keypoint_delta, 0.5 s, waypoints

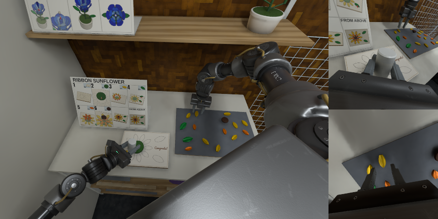R 208 717 563, 0 100 0, 97 0 -23, 41. L -147 671 317, 56 42 71, 79 0 -62, 36. Base. Head -29 51. Camera 774, 0 78 63, 100 0 0

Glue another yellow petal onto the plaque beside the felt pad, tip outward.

R499533502500500499501500500 L503519503492500505506500494 B500500500 E501500
